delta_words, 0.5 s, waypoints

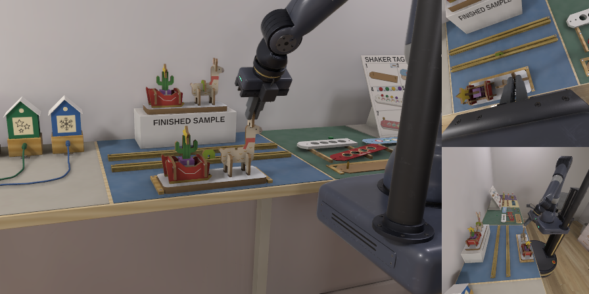R 79 208 995, -18 84 51, 94 0 34, 5. Base. Camera 371, 1 28 96, 100 -3 0

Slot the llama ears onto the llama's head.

R down 16 tipaway 0 close 5 B500500500
